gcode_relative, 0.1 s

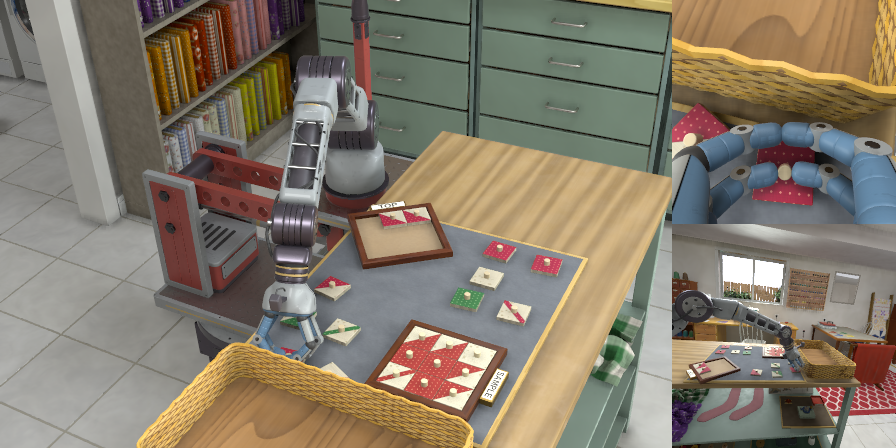R 601 -765 28, 13 -48 -87, -96 -27 0, 0, tips 18 -8 131, 18 6 131, -18 14 131, -18 -13 131. Base. Camera 1345 -1745 1154, -44 70 -56, 87 50 -6

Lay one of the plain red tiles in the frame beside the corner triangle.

G91 G1 X0.0 Y0.0 Z1.0
M100 (thumb) 0.0 -1.3 -0.1
M100 (index) 0.0 -1.3 -0.6
M100 (middle) 0.0 -1.3 -0.7
M100 (ring) 0.0 1.6 -1.1
